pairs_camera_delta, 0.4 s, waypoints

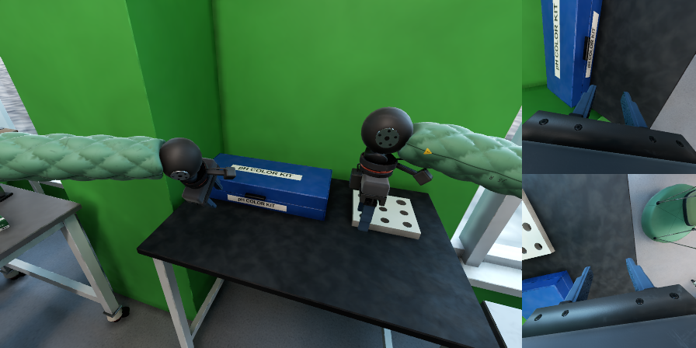R 239 98 569, 0 87 50, -32 48 -82, 60. L -130 61 690, 18 45 88, -26 88 -40, 45. Base. Camera 1389, 0 -87 -50

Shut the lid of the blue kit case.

R: position x=+0 y=+0 z=+0 rotation rx=+0.0 ry=+0.0 rz=+0.1 | L: position x=-20 y=-13 z=-38 rotation rx=-8.2 ry=-1.3 rz=+2.5 | base forward=+0 left=+0 turn_left=+0.0
